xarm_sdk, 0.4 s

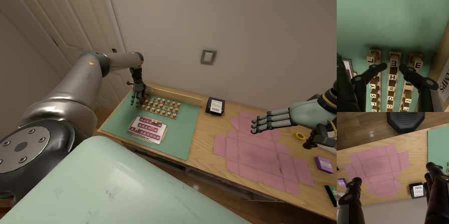R 436 -212 375, 0 0 -100, 0 100 0, 126, tips 0 -75 145, 23 74 147, 0 74 147, -23 74 147. L 576 520 74, -9 -2 -100, 99 14 -9, 23, tips 0 21 145, 23 -101 131, 0 -19 146, -23 -102 129. Base. Head 28 53. Camera 122 36 713, 53 28 -80, 47 -88 0
right.set_servo_cartesian([436.5, -211.9, 375.4, -180.0, -0.1, 180.0])
right.set_gripper_position(850)
right.move_thumb(0.0, -75.3, 145.1)
right.move_index(23.0, 73.6, 146.7)
right.move_middle(0.0, 73.6, 146.7)
right.move_ring(-23.0, 73.6, 146.7)
left.set_servo_cartesian([576.4, 519.5, 74.2, -174.9, 0.2, 98.3])
left.set_gripper_position(156)
left.move_thumb(0.0, 21.4, 145.2)
left.move_index(23.0, -100.8, 130.8)
left.move_middle(0.0, -19.4, 146.5)
left.move_ring(-23.0, -102.4, 128.9)
base.move(0.0, 0.0, 0.0)
head.move(27.9, 52.6)

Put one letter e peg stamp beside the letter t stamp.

right.set_servo_cartesian([436.2, -211.6, 375.6, -180.0, -0.2, 180.0])
left.set_servo_cartesian([576.3, 520.4, 70.2, -175.1, 0.0, 98.3])
left.set_gripper_position(155)
left.move_thumb(0.0, 21.6, 145.1)
left.move_index(23.0, -103.7, 127.9)
left.move_middle(0.0, -20.3, 146.4)
left.move_ring(-23.0, -102.4, 128.8)
base.move(-0.1, 0.1, 0.0)
